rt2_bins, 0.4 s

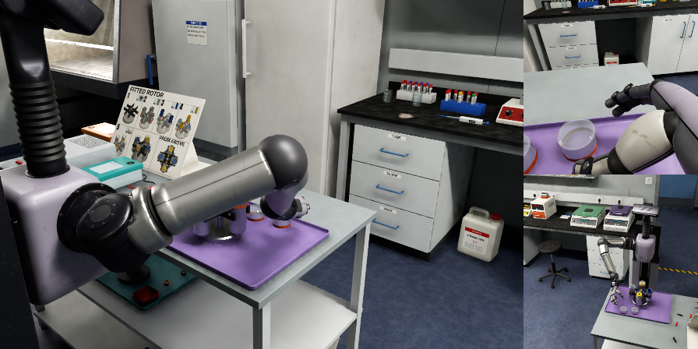R 612 -93 73, 36 69 -63, 89 -46 -1, 64, tips 12 1 104, 20 78 105, 5 77 105, -8 34 55. Base. Camera -280 -741 627, 72 59 -38, 63 -77 0

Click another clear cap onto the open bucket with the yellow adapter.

0 146 147 103 128 128 128 70 128 131 128 128 125 128 128 125 128 128 128 128 128 128 128
